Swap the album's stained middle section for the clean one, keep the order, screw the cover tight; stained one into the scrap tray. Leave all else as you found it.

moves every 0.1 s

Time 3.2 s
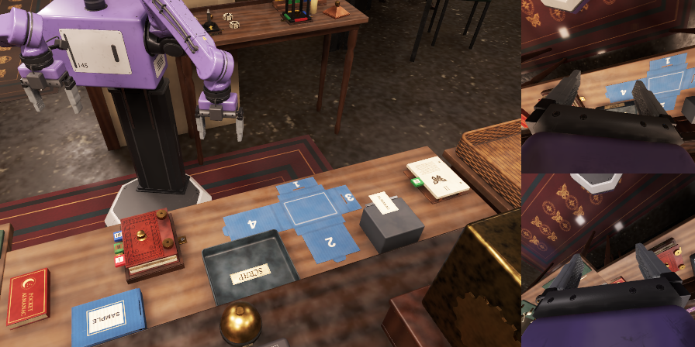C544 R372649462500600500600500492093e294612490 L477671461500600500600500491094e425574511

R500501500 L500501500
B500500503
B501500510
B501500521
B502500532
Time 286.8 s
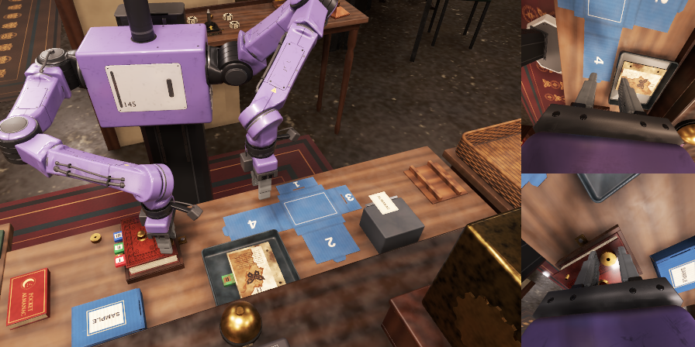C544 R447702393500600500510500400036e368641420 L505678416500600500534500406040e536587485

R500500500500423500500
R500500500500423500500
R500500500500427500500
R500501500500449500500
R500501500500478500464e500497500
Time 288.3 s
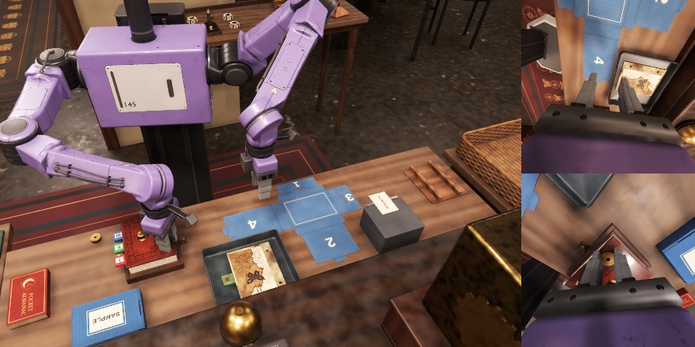C544 R448702392500600500465500406024e368643420 L505678416500600500534500406040e536587485

R500501501500573500500
R500501501500573499500
R500501501500572499500
R500501501500572500500
R500501500500572500500
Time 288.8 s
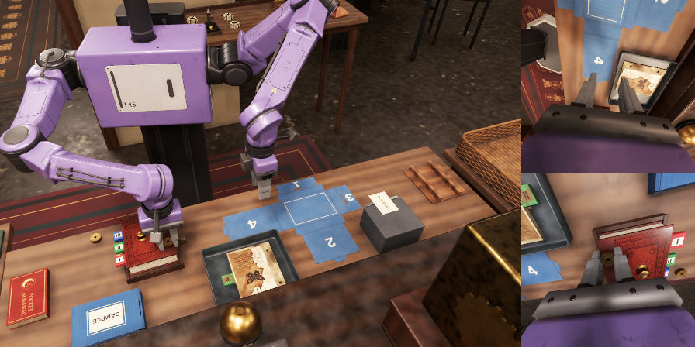C544 R447702392500600500403500477024e368649421 L505678416500600500534500406040e536587485

R500501500500572500500
R500501500500572499500
R500501500500572499500e502518504
R500501500500572499500
R501501500500572500500
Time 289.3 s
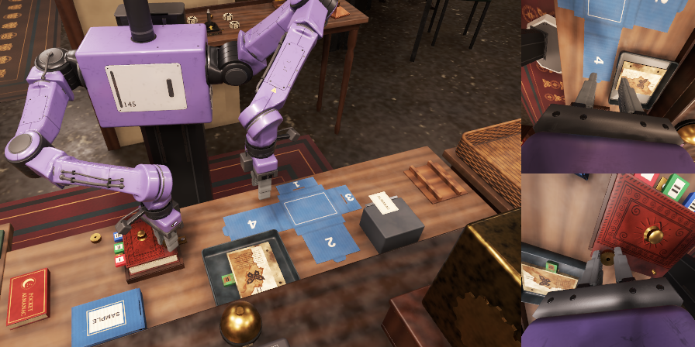C544 R447702392500600500426500568024e369655422 L505678416500600500534500406040e536587485

R501501500500573500500
R501501501500573500500
R501501501500572500500
R501501501500572499500
R501501500500572499500
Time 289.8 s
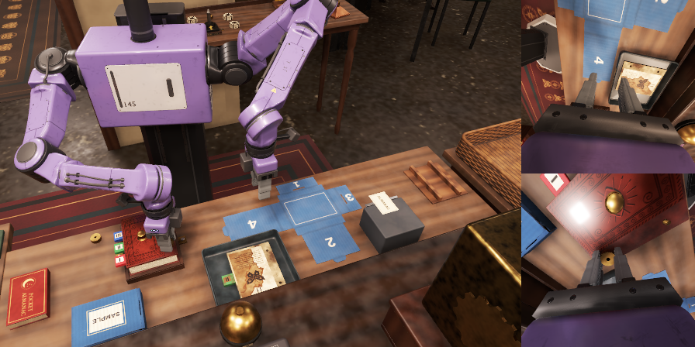C544 R447702393500600500515500599024e371661424 L505678416500600500534500406040e536587485

R501501500500572499500
R500501500500571500500
R500501500500570500500e512523511
R501501500500568500500
R501501500499566500500
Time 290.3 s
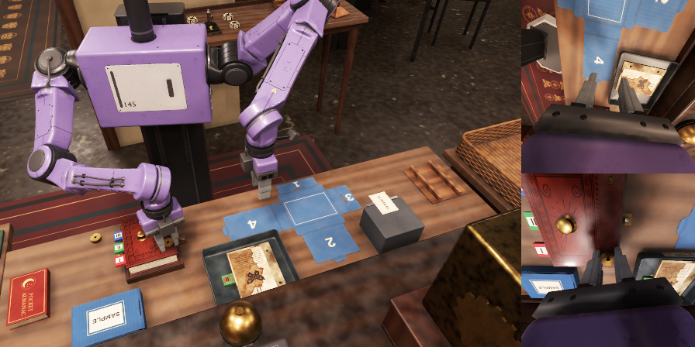C544 R447702393500600500589500545024e374670428 L505678416500600500534500406040e536588485

R501501500500552499500
R501501500500533499500
hold
hold
hold
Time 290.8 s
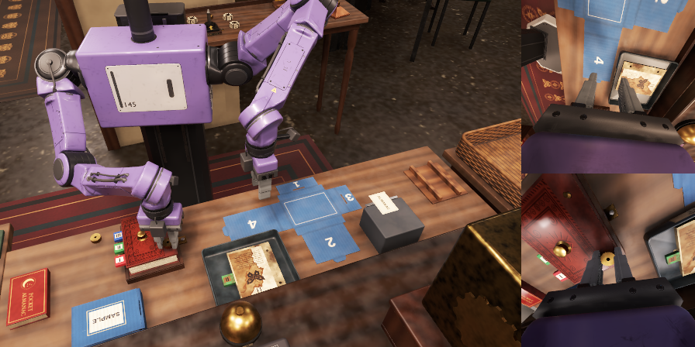C544 R447702393500600500600500500024e382678435 L505678416500600500534500406040e536588485

hold
R500501500499496499512
R500501500499490499500
R500501500500470500500
R500501500500450500500
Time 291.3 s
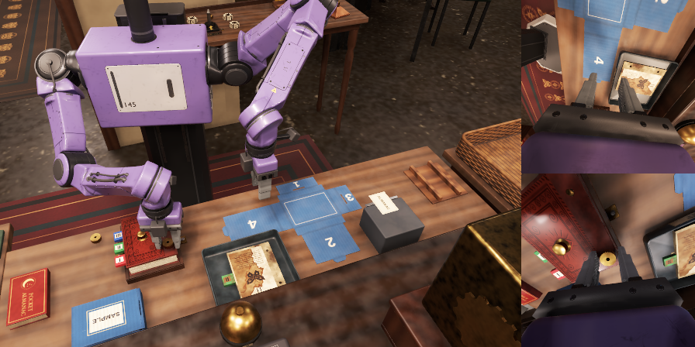C544 R447702393500600499600500510036e381679435 L505678416500600500534500406040e536588485

R500501500500434500500
R500501500500427500500
R500501500500424500500
R500501500500423500500
R500501500500423500500
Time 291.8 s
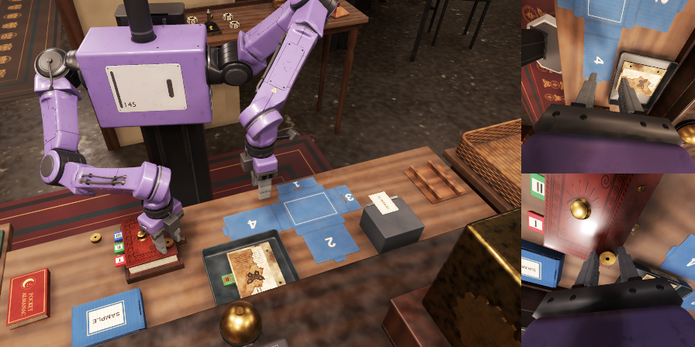C544 R448702393500600500550500587036e377673430 L505678416500600500534500406040e536588485

R500501500500423500500
R500501500500423500500
R500501500501423500500
R499500500500423500500
R499500500500423500500
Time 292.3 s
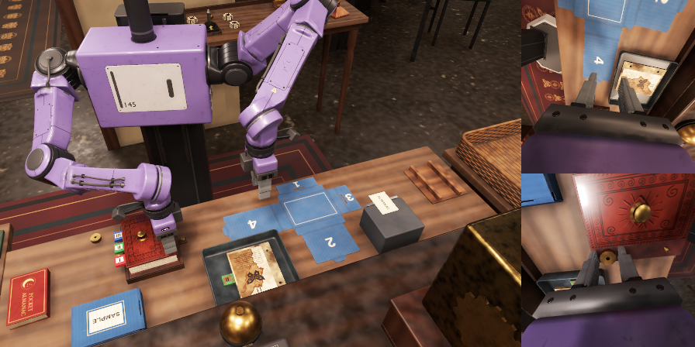C544 R448702393500600500450500587036e373666426 L505678416500600500534500406040e536588485

R499500500500423500500
R500501500500423500500
R500501500500423500500
R500501500500424500500e495482494
R500501500500424500500
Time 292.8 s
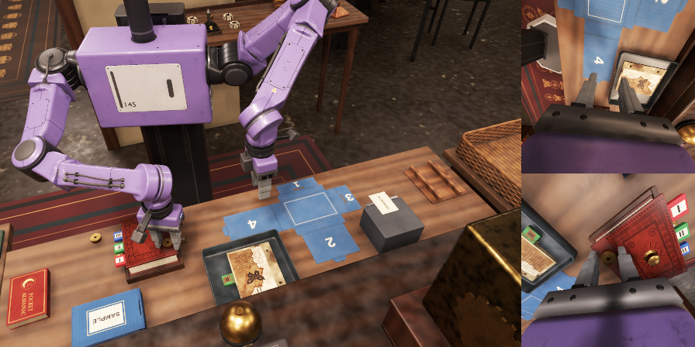C544 R447702392500600500400500500036e370658423 L505678416500600500534500406040e536588485

R500501501500423500500
R500501500500423500500
R500501500500423500500
R500500500500423500500e499482496
R499500500500423500500
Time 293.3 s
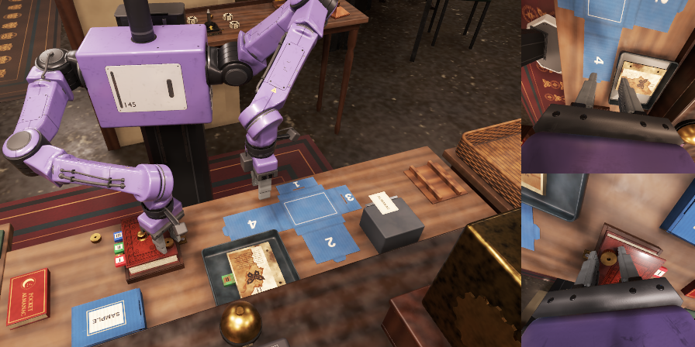C544 R448702393500600500449500414036e369651421 L505678416500600500534500406040e536588486

R499501500500423500500
R499501500500423500500
R500501500500423500500
R500501500500427500500e500484498
R500501500500449500500
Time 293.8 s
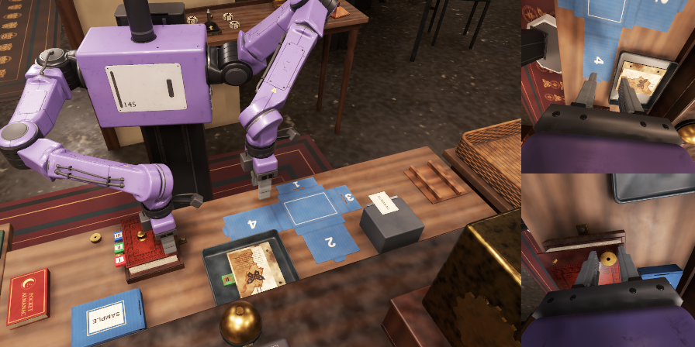C544 R447702393500600499548499412036e368645420 L505678416500600500534500406040e536587485

R500500500500479500464
R500501500501515500500
R500501500501543500500
R500501500500561500500e503513501
R500501500500569500500
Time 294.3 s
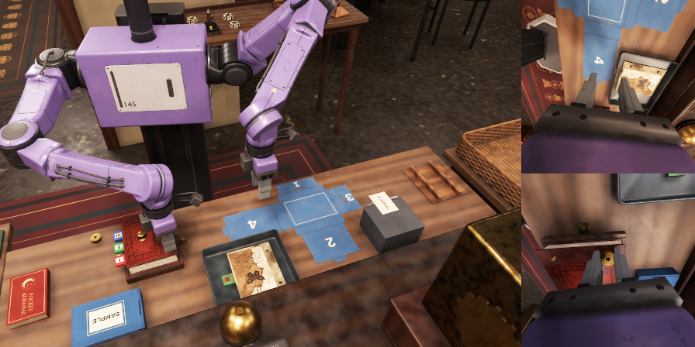C544 R447702392500600500536500407024e368646420 L505678416500600500534500406040e536587485

R500501500500572500500
R500501501500573500500
R500501501500573500500
R500501501500573500500e502515503
R500501501500573500500
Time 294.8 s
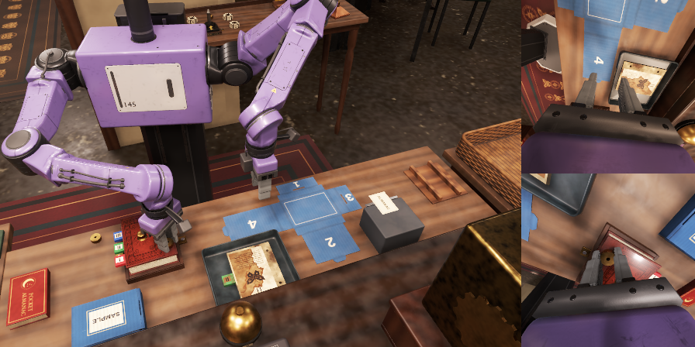C544 R447702392500600500443500418024e369652421 L505678416500600500534500406040e536587485

R500501501500573500500
R500501501500573499500
R500501501500572499500e504518505
R500501501500572499500
R501501500500572499500
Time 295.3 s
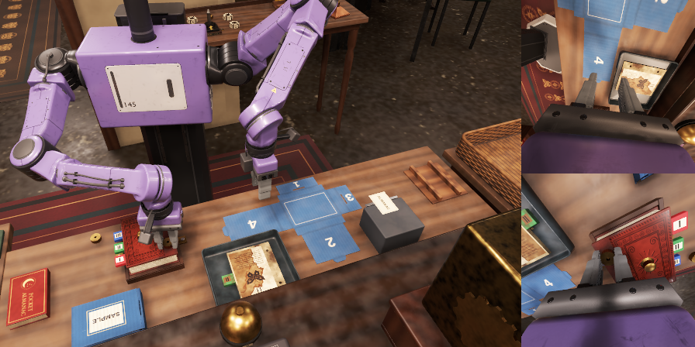C544 R447702393500600500400500502024e370659423 L505678416500600500534500406040e536587485

R501501500500573500500
R501501500500573500500
R500501500500573500500
R500501500500573500500
R500501500500573500500e508518509
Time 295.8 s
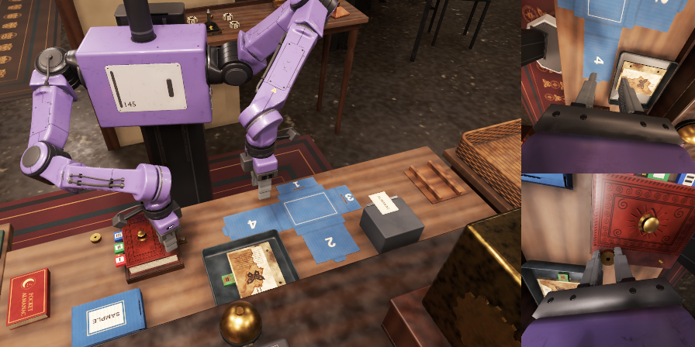C544 R447702393500600500446500584024e372665426 L505678416500600500534500406040e536587485

R501501500500573500500
R501501500500573500500
R501501501499572500500
R501501500499572500500
R500501500499572500500
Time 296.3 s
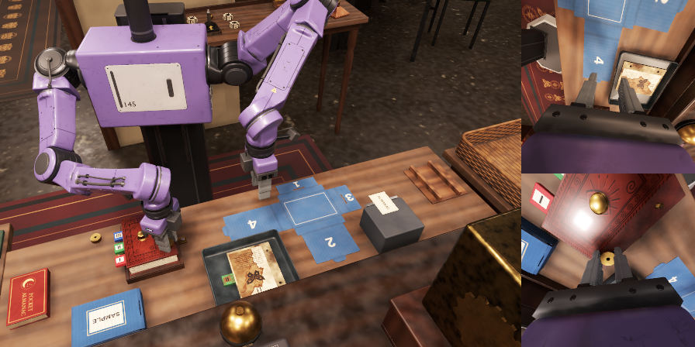C544 R447702393500600500540500592024e376672430 L505678416500600500534500406040e536587485

R500501500499573500500
R500501500499573500500
R501501500499573500500
R500501500499569500500
R500501500500551500500
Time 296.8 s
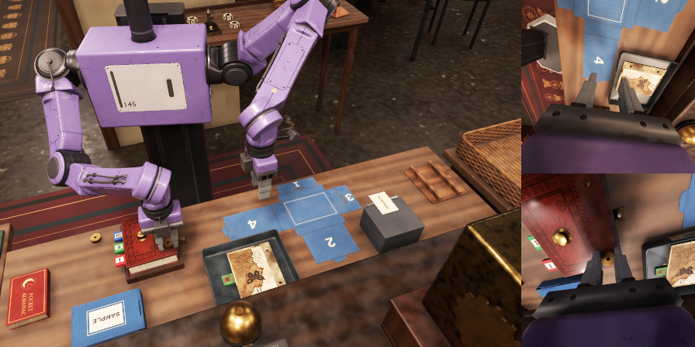C544 R447702393500600500598500518024e380677434 L505678416500600500534500406040e536587485

hold
hold
hold
hold
hold
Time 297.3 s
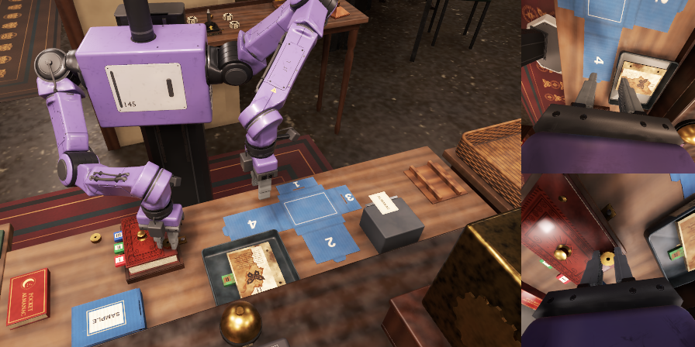C544 R447702392500600500600500492024e383680437 L505678416500600500534500406040e536587485

R501501500499496500512
R501501500499489500500
R501501500500470500500
R500501500500450500500
R499501500500434500500
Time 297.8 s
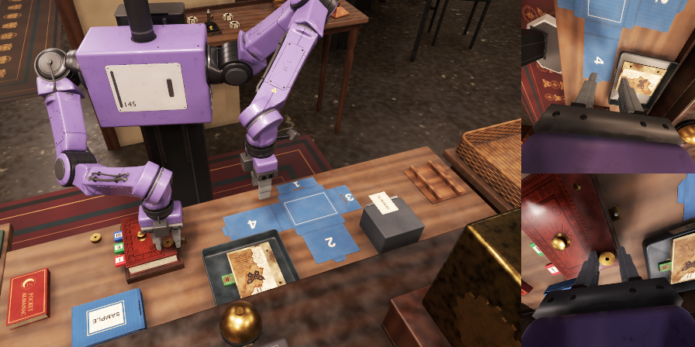C544 R448702393500600500597500526036e382679436 L505678416500600500534500406040e536587485

R499501500500427500500e482482483
R499501500500424500500
R500501500501424500500
R500501500501423500500
R500501500501423500500
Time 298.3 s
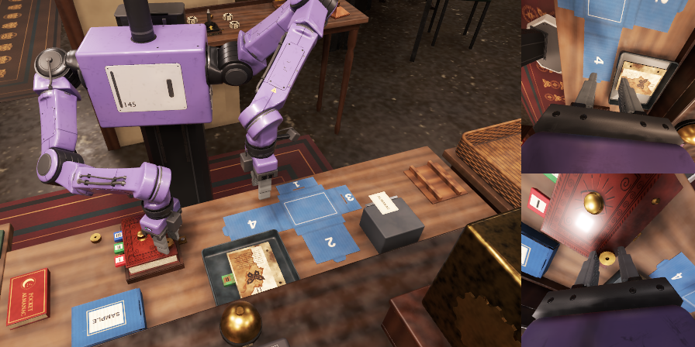C544 R448702393500600500528500596036e376672430 L505678416500600500534500406040e536588485

R500501500500423500500
R500501500500423499500
R500501500500424500500
R500501500500424500500
R500501500500423500500
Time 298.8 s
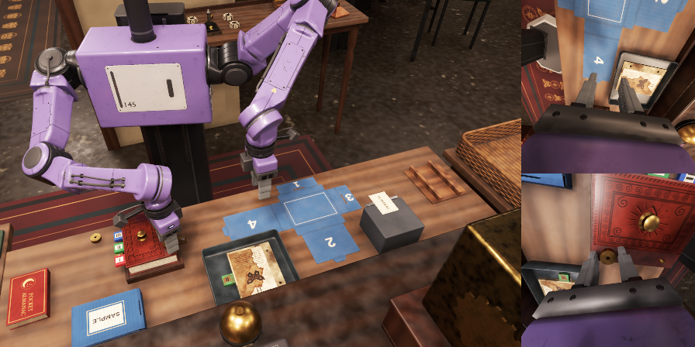C544 R448702393500600500431500573036e372665426 L505678416500600500534500406040e536588485

R499501500500423500500
R499500500500423500500
R499500500500423500500e495483494
R500500500500423500500
R500501500501423500500
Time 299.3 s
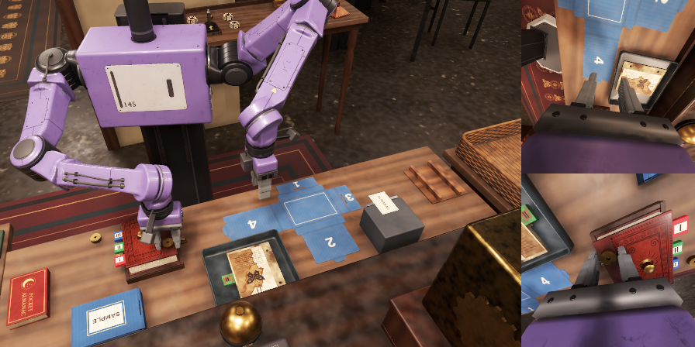C544 R447702393500600500403500477036e370658423 L505678416500600500534500406040e536587485

R500501500501423500500
R500501500500423500500
R500501500500423500500
R500501500500423500500
R500501500500423500500e498483497
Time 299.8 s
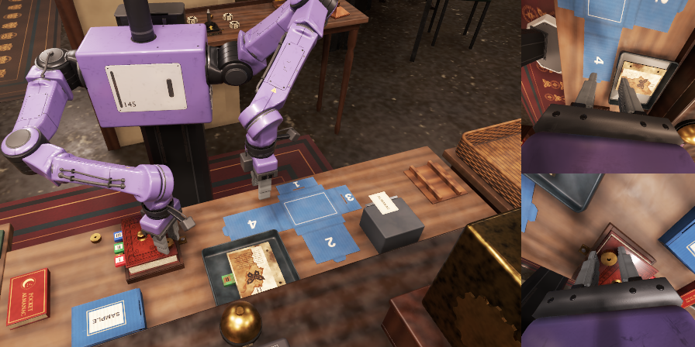C544 R448702393500600500471500404036e369651421 L505678416500600500534500406040e536587485

R500501500500423500500
R500501500500423500500
R500500500500427500500
R499500500500450500500
R499501500501479500464
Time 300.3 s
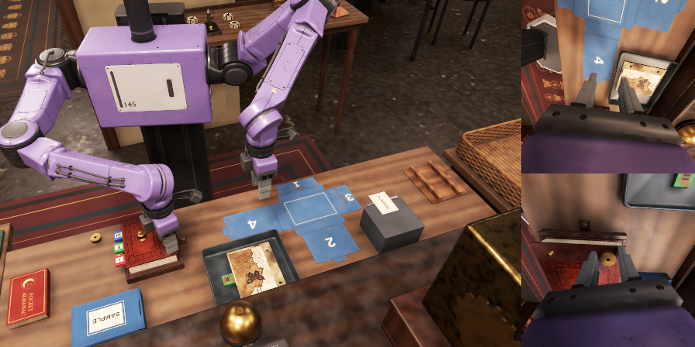C544 R448702393500600499558499419036e368645420 L505678416500600500534500406040e536587485

R500501500501516500500e500506501
R500501500500545500500
R500501500500564500500
R500501500500572500500
R500501501500575500500
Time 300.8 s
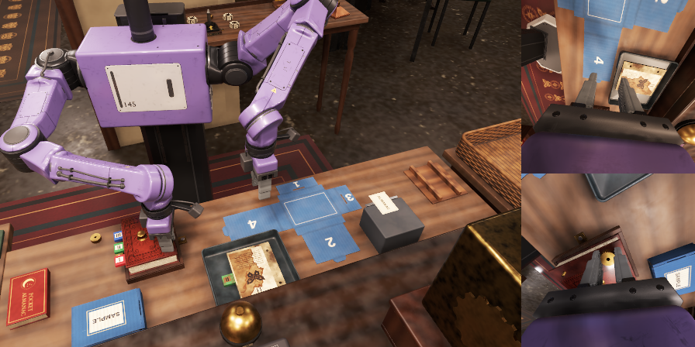C544 R447702392500600500498500400024e368648421 L505678416500600500534500406040e536587485

R500501501500576500500
R500501501500576500500e503516503
R500501501500576499500
R500501501500576499500
R500501501500576500500
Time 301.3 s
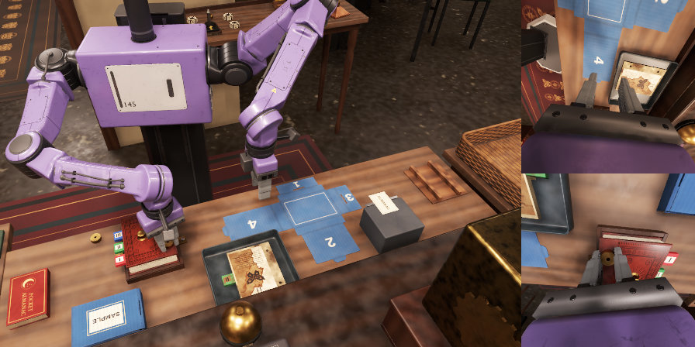C544 R447702392500600500414500450024e369654422 L505678416500600500534500406040e536587485

R500501501500576500500
R500501500500576500500e505519506
R501501501500576500500
R501502501500576500500
R501502500500576500500
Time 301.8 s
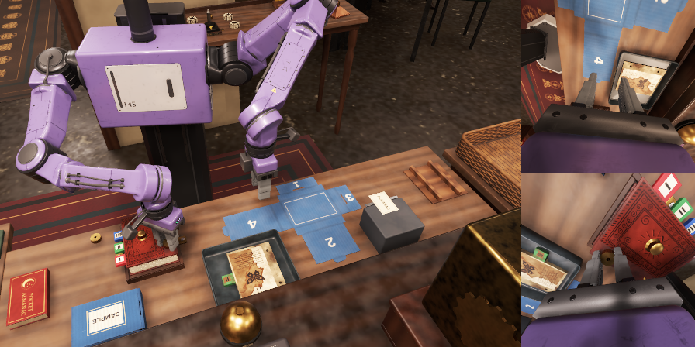C544 R447702393500600500412500548024e371662424 L505678416500600500534500406040e536587485

R501501500500576500500
R501501500500575500500
R501502500500575500500
R501502500500576500500
R501502500499576500500
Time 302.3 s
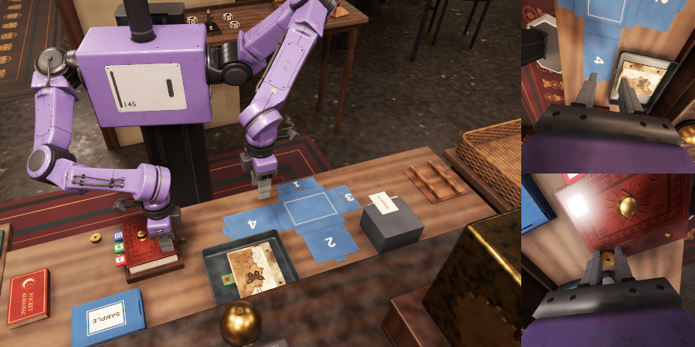C544 R447702393500600500495500600024e373668427 L505678416500600500534500406040e536587485

R501502500499576500500e511518511
R501502500499576500500
R501502500499576500500
R501502500499576499500
R501502500499576499500
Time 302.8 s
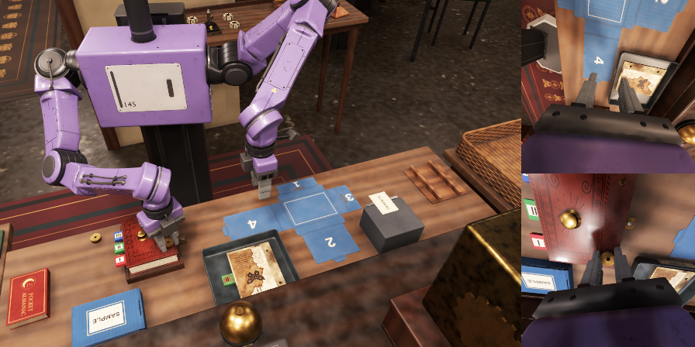C544 R447702393500600500583500556024e378675431 L505678416500600500534500406040e536587485

R501502500499572500500e515515513
R500502500500553500500
hold
R500502500500513500500
hold
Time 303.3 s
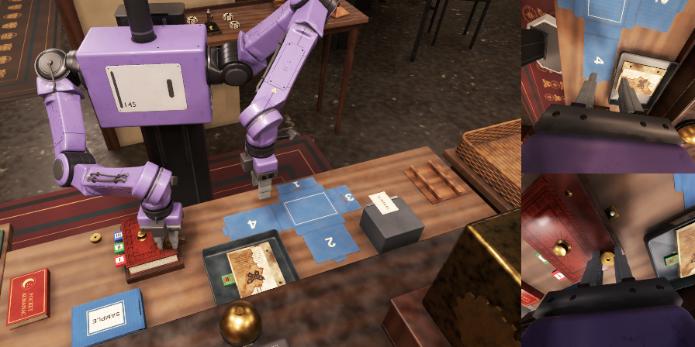C544 R447702393500600500600500502024e382679435 L505678416500600500534500406040e536588486

hold
hold
R500502500500496500512
R500502500500489500500
R500501499500471500500
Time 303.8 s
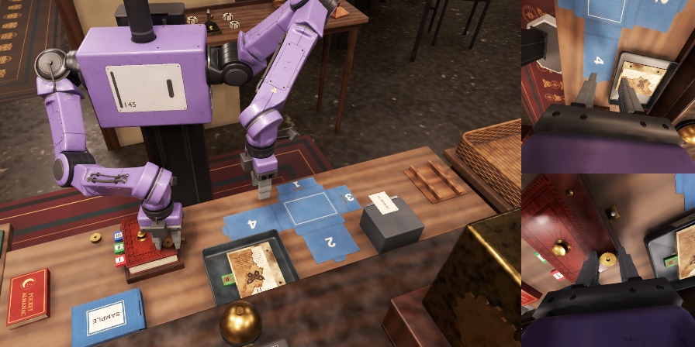C544 R447703393500600500600500508036e382679435 L505678416500600500534500406040e536588486

R500500499500453500500
R500500500500439500500
R500501500500432500500
R500501500500430500500
R500501500500429499500
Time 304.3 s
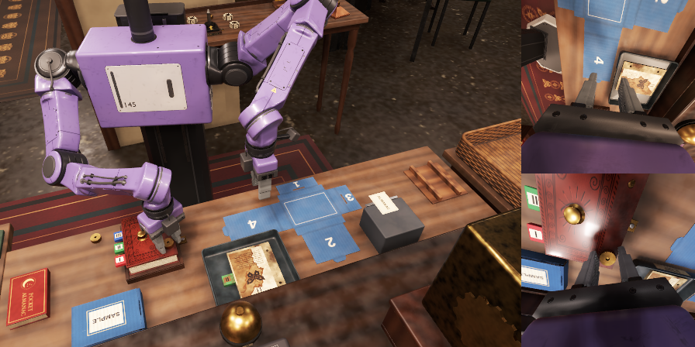C544 R448703393500600500569501572036e378675432 L505678416500600500534500406040e536588486

R500501500500429499500
R500501500500429500500
R500501500500429500500
R500501500500429500500
R500501500500429500500
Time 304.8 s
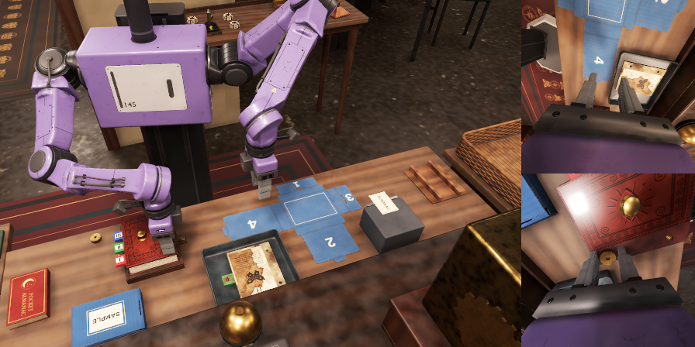C544 R448703393500600500471500596036e374669428 L505678416500600500534500406040e536588486

R500501500500429500500
R500500500500429500500
R499500500500429500500
R499501500500429500500
R500501501500429500500
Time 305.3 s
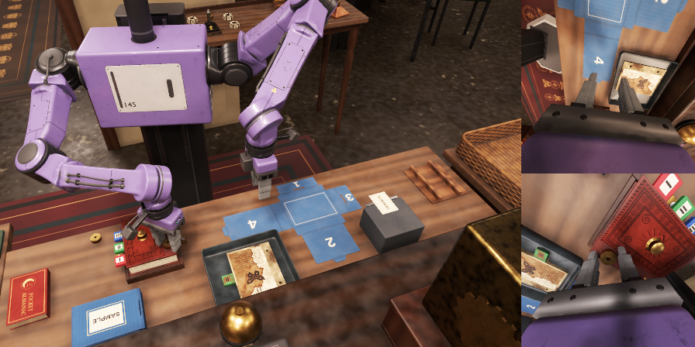C544 R448703393500600500405500530036e371662424 L505678416500600500534500406040e536588486

R500501500500429500500
R500501500500429500500
R500501500500429500500
R500501500500433500500e498485496
R500501500500454500500
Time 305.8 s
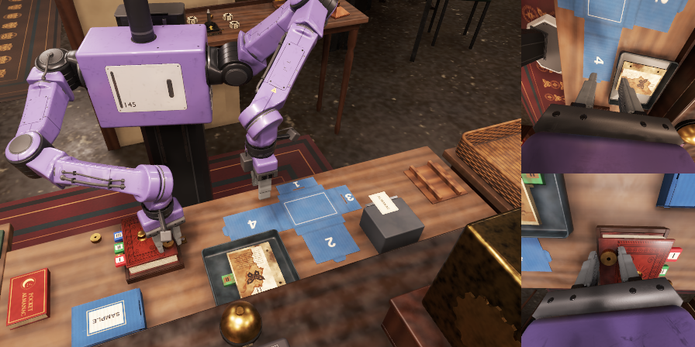C544 R448703393500600500420500441036e369654422 L505678416500600500534500406040e536588486

R499501500500481500464
R499501500500514500500
R500501501500539500500
R500501501500556500500
R500501501500563500500
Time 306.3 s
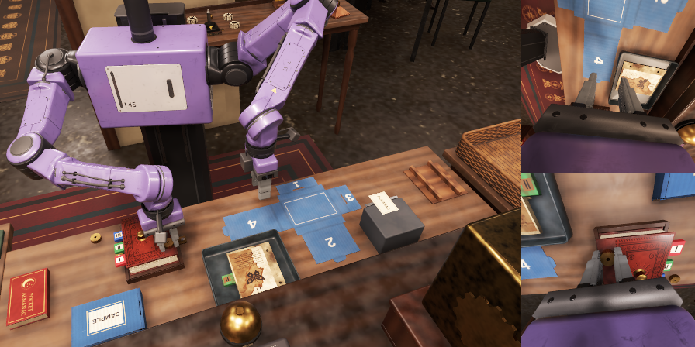C544 R447703392500600500406500466024e369656422 L505678416500600500534500406040e536588486

R500501501500565500500
R500501500500565500500e506515505
R500501500500565499500
R500501500500565499500
R500501501500565499500
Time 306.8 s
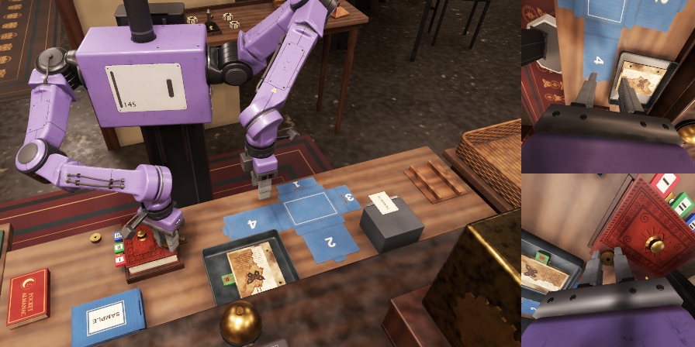C544 R447703392500600500414500551024e371662424 L505678416500600500534500406040e536587485

R501501500500566499500
R501501500500566499500
R501501500500564500500
R501501500500558500500
R501501500500551500500
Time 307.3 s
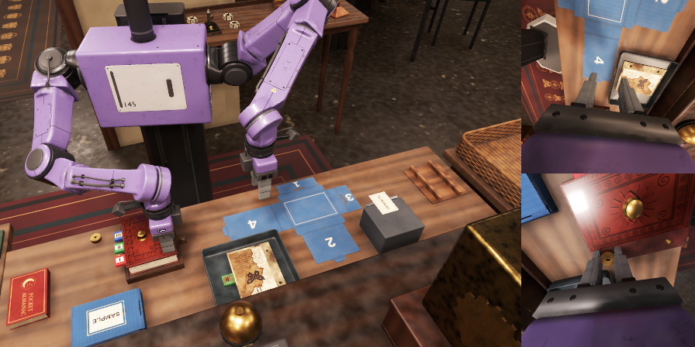C544 R447703393500600500482500598024e373667427 L505678416500600500534500406040e536587485

R500501500500546500500e507511506
R500501500500541499500
R501501500500530499500
hold
hold
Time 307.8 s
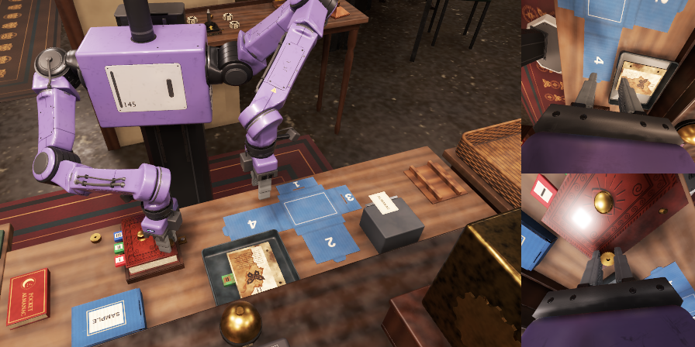C544 R447703392500600500524500597024e375671429 L505678416500600500534500406040e536587485

hold
hold
hold
R501501500500501500513
hold
hold
